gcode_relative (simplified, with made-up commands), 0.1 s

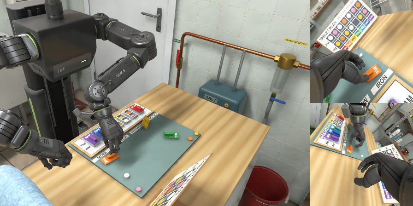R 465 -344 128, 1 0 -100, 50 86 1, 23, tips 12 21 104, 19 57 105, 5 58 106, -9 34 55, -18 33 50. L 485 -154 60, 0 0 -100, -97 23 0, 23, tips 12 -22 105, 20 -57 105, 6 -57 105, -8 -34 55, -18 -32 50. Base. Camera 967 -589 699, -47 68 -57, 80 60 5

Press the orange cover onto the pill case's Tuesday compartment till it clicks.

T1 G91 G1 X0.0 Y0.0 Z0.0 A0.0 B0.0 C0.0 S23.8
T2 G91 G1 X-0.2 Y0.3 Z0.1 A0.0 B0.0 C0.0 S22.2
